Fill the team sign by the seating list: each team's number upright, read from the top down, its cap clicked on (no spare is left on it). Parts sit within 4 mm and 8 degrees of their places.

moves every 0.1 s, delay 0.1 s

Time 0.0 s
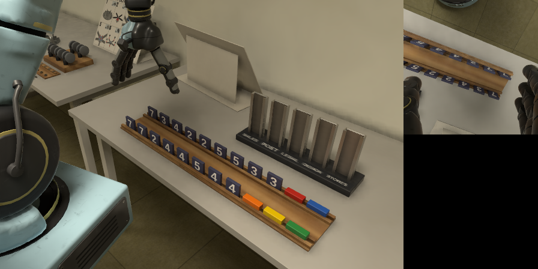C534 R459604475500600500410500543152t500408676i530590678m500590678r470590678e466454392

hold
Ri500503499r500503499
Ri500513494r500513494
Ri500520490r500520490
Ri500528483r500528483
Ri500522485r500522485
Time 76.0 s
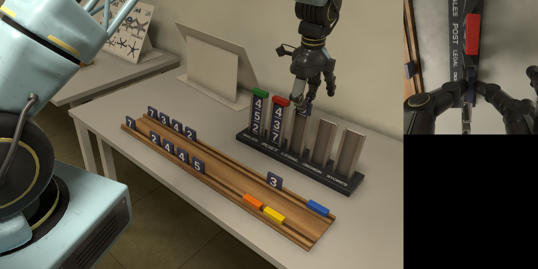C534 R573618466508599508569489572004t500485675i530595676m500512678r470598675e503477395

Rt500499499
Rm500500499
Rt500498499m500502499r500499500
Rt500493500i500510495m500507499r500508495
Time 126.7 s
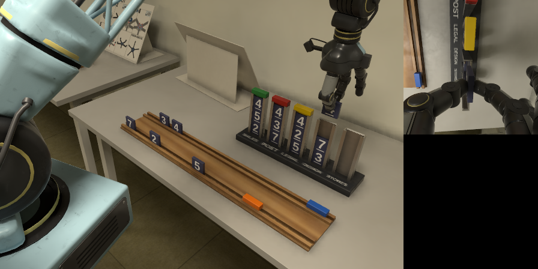C534 R588608452507599509569489572002t500485675i530595676m500511677r470594676e508475385

hold
R499507500
R499514500
R499516500
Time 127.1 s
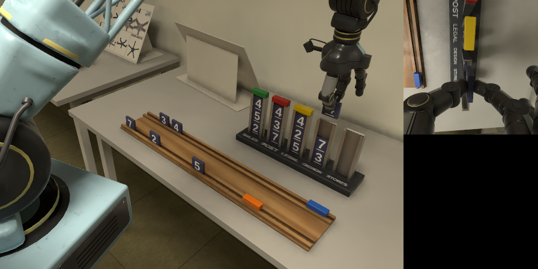C534 R588609452508599509569488572002t500485675i530595676m500511677r470594676e509475385

R500515500t500516493m500474487
R500516500t500506498m500491497
R500517501t500499500m500500501
R499510500m500501500
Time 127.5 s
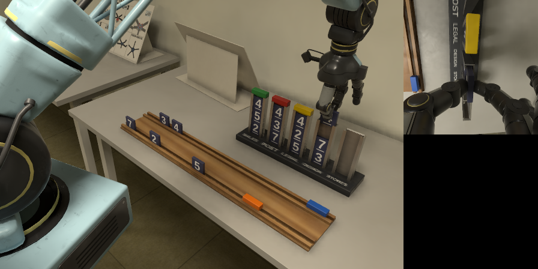C534 R588616452508599509569488572003t500485675i530595676m500511677r470594676e511478387

Rt500499499
R500499500500500500500m500500499
Rt500497500m500502499
Rt500493500i500510495m500508499r500510495
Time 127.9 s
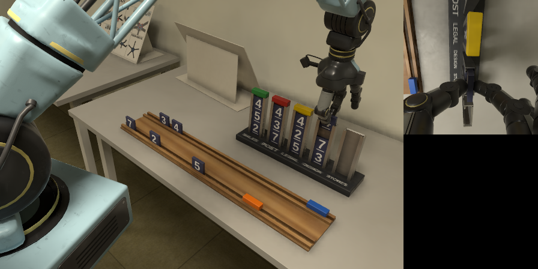C534 R588619452508599509569488572007t500483675i530595676m500513678r470594676e511479388

Rt500492501i500517491m500509500r500517491
Rt500495501i500519489m500506501r500517491
Rt500499501i500516489r500516489
R500498500t500497500i500511491m500504500r500514489
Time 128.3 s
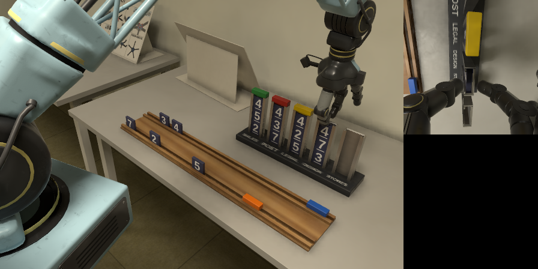C534 R588619452507599509569488572022t500476675i530610669m500521678r470609669e512480388

R500493500t500495500i500510492m500506500r500511491
R498489497
R493486487t500496500r500504497
R487487476i500501499
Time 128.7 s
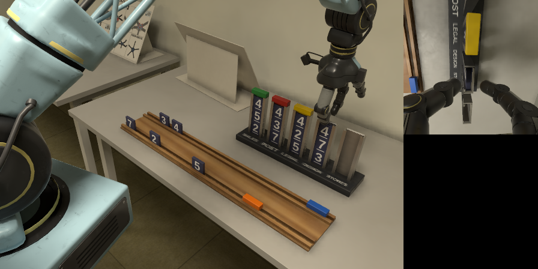C534 R587617452508599509569488572030t500472676i530624658m500526678r470623658e511478387

R481493465
R479501459
R479509457i500502498
R481515457
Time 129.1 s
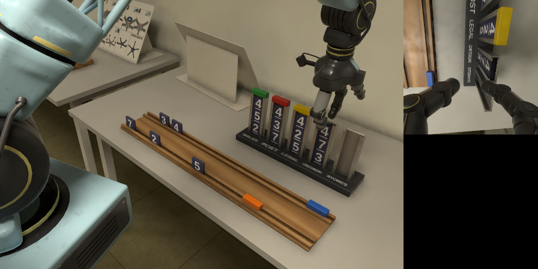C534 R580614438508599509569488572034t500470676i530623659m500527678r470625657e505469379

R484521459
R487527461
R491533465
R495537469
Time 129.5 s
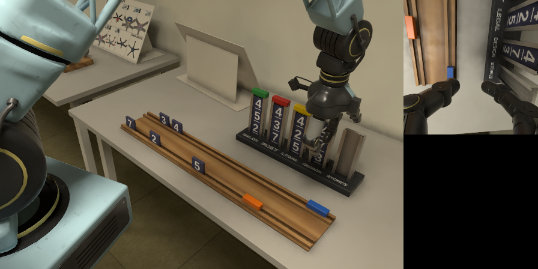C534 R573622420508599509569488572034t500470676i530623659m500527678r470625657e506465371

R499541474
R503542480
R506540487
R508535492
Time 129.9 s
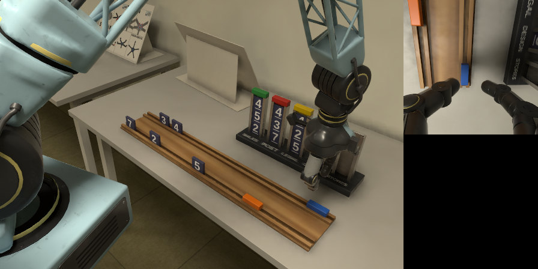C534 R573640409507599509569489572034t500470676i530623659m500527678r470625657e515473369

R507525495
R505516498
R501507500
hold
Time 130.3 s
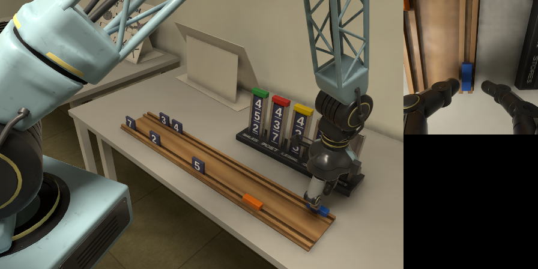C534 R576652406507599509569489572034t500470676i530623659m500527678r470625657e523481371

hold
hold
R500507499t500502500i500502498m500498500
R499514498i500501499m500495499r500499501
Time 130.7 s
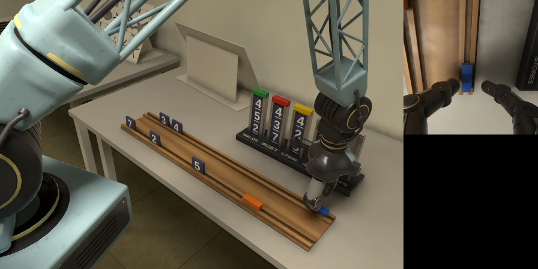C534 R575652406507599509569489572034t500470676i530623659m500527678r470625657e523482371

R499517499t500510497i500499501m500484495r500495505
R499515500t500502500i500502498m500498500r500499500
R499508500t500504501i500503497m500499502r500501499
Rt500504502m500501503
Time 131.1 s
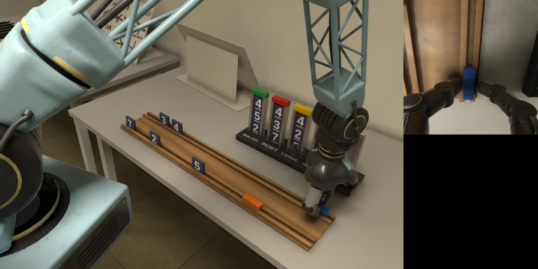C534 R575658406507599509569489572018t500476674i530622660m500517675r470622660e526486372

Rt500505501m500497501
Rt500498500m500494500
Rt500508497i500502498m500489496r500498502
R501499500t500517493i500499501m500476489r500493506
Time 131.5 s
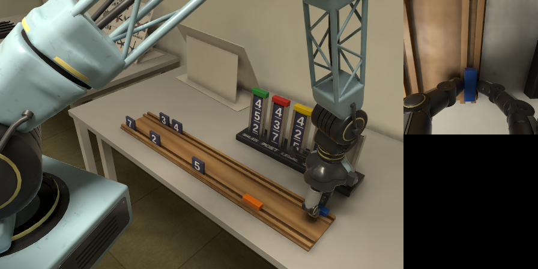C534 R575659406507599509569489572018t500477676i530621660m500518678r470625657e526486372

R500494500t500526489i500495504m500467482r500493506
R499486500t500526489i500493506m500467482r500492506
R496476498t500524489i500492506r500492506
R492466497i500492506r500492506
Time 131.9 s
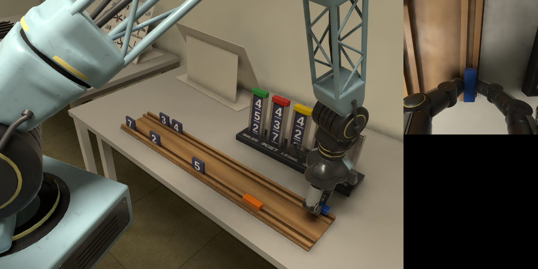C534 R575656406507599509569488572012t500480675i530617664m500515677r470618663e525484371

R490457499i500493505m500466482r500492505
R490450503r500492505
R493449512i500498501r500492505
R498451520r500492505
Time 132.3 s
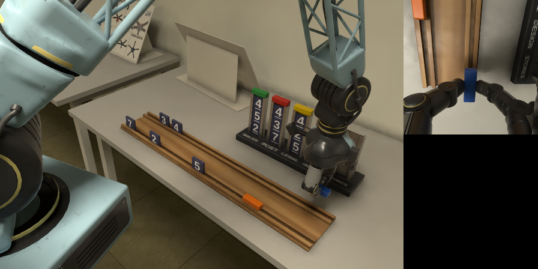C534 R571638406508599509568488572012t500480675i530608670m500515677r470608670e514471367

R505458531i500499500r500492504
R510466539i500497502r500495502
R515475545i500495503r500497501
R518483547i500495503r500496501
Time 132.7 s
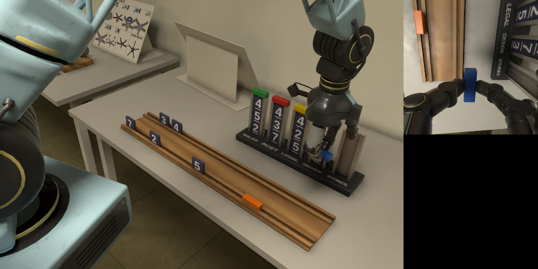C534 R573620418508599509569488572012t500480675i530606671m500515677r470598675e504464370

R521489549i500498501
R523493548i500498501
R522497543
R519499537
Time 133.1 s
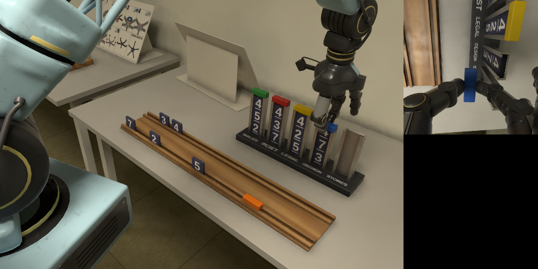C534 R581614439507599508569489572012t500480675i530602673m500515677r470594676e506470380

R514500528
R509500519
R505500509
hold
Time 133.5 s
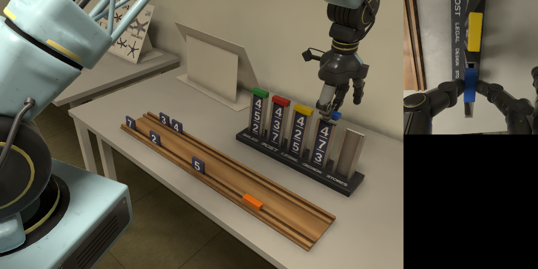C534 R588614451507599508569489572012t500480675i530601674m500515677r470594676e510477387

hold
hold
R499506500499500501500
R499512501497499502500
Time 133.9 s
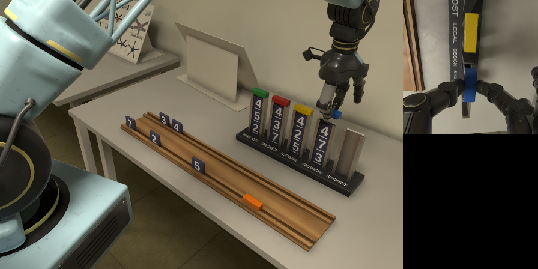C534 R588614452507599509569489572012t500480675i530601674m500515677r470594676e510478387

R500514501498499502500
R500510501
R500508499
R500507500
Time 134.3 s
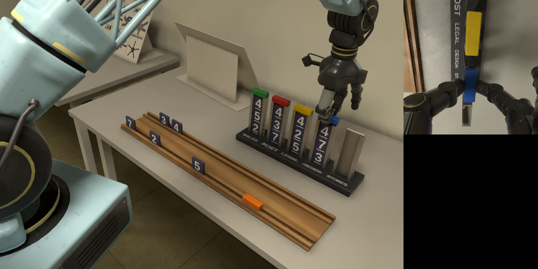C534 R588619452505600506568492573012t500480675i530601674m500515677r470594676e512481389

R500507500
R500509500
hold
R500508500
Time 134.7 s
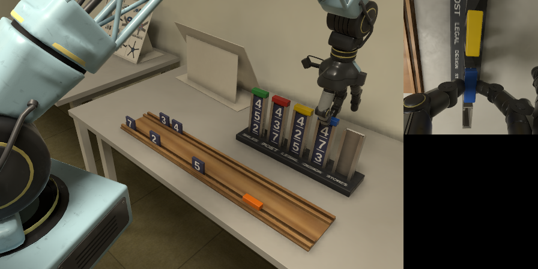C534 R588620452505600507568492573012t500481675i530601674m500516677r470594676e513482390

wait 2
R500502500
R500497500
R500496500
hold
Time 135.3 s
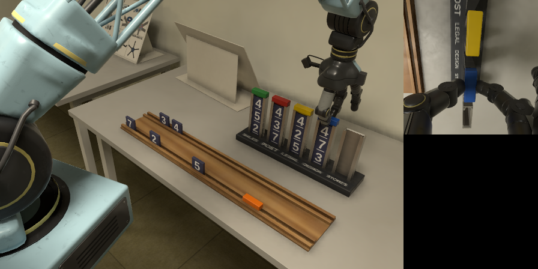C534 R588620452505600506568492573012t500480675i530601674m500516677r470594676e512481389

hold
Rt500512496m500482492
Rt500501500m500499500
Rt500499500m500501500
hold
Rt500500499m500500499
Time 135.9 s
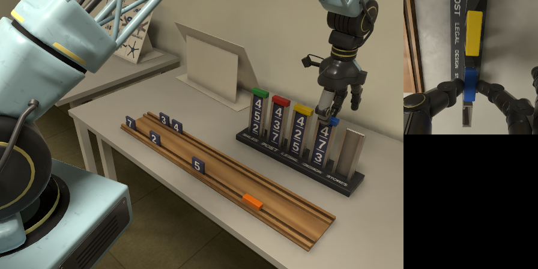C534 R588619452505600506568492573017t500478676i530601674m500518678r470594676e512481389

Rt500500499i500502499m500501499r500502499
Rt500495499i500504498m500505499r500506498
Rt500490500i500513491m500511500r500517491
Ri500516489m500509501r500520489
Rt500495501i500516488m500505501r500519488
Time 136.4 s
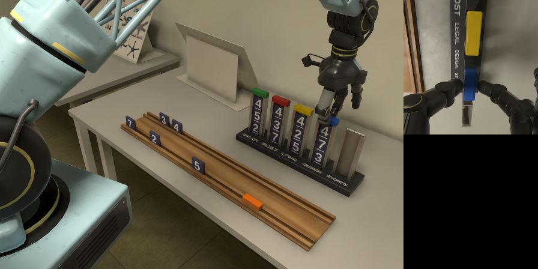C534 R588619452505600506568492573025t500474675i530606671m500523677r470601673e512481389

Rt500500501i500511491r500514490
Rr500508493
Ri500505496r500505495
Rr500503497
